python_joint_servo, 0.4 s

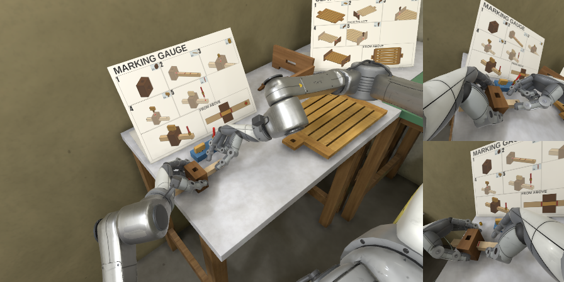R joints 71 32 -59 113 -138 64 -69, 529 156 48, -5 72 -69, 100 2 -5, 14, tips 15 29 134, 16 72 135, 7 47 73, -11 44 66. L joints 6 49 5 118 -101 57 -133, 522 219 40, 8 -84 -54, -100 -9 0, 53, tips 13 -16 134, 25 -85 135, 7 -86 135, -11 -86 131. Torso joints 533. Camera 75 395 584, 66 -34 -67, -52 -85 -8
right.servo_j([1.234, 0.564, -1.027, 1.977, -2.406, 1.118, -1.200])
right.gripper.move(0.014)
right.move_thumb(0.015, 0.029, 0.134)
right.move_index(0.016, 0.072, 0.135)
right.move_middle(0.007, 0.047, 0.073)
right.move_ring(-0.011, 0.044, 0.066)
left.servo_j([0.113, 0.855, 0.093, 2.067, -1.766, 0.989, -2.324])
left.gripper.move(0.053)
left.move_thumb(0.013, -0.016, 0.134)
left.move_index(0.025, -0.085, 0.135)
left.move_middle(0.007, -0.086, 0.135)
left.move_ring(-0.011, -0.086, 0.131)
torso.move(0.533)

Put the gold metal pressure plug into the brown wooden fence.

right.servo_j([1.360, 0.528, -1.027, 1.789, -2.244, 1.070, -1.374])
right.move_middle(0.006, 0.047, 0.076)
right.move_ring(-0.011, 0.044, 0.071)
left.servo_j([0.110, 0.853, 0.091, 2.064, -1.769, 0.988, -2.326])
left.gripper.move(0.039)
left.move_thumb(0.018, -0.066, 0.116)
left.move_index(0.022, -0.054, 0.127)
left.move_middle(0.006, -0.069, 0.131)
left.move_ring(-0.011, -0.079, 0.130)
